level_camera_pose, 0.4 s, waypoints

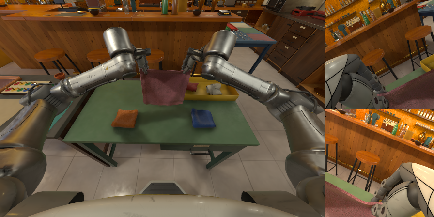R 118 313 525, -27 94 18, 1 -19 98, 0, tips 17 44 134, 26 58 136, 6 56 134, -11 52 132. L -91 311 525, 17 97 18, 0 19 -98, 0, tips 17 -40 136, 25 -54 136, 7 -54 137, -11 -52 132. Base. Head 0 50. Camera 1415, 0 77 64, 100 0 0
R529578381473594518501481598000t500500500i500500500m500500500r500500500 L477578381517597518500519402000t500500500i500500500m500500500r500500500 B500500500 E500500

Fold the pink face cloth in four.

R528586382476593529500470595000t501513494i497490496m500499499r500501500 L476586382516594530499530405001t503475491i497512495m499509496
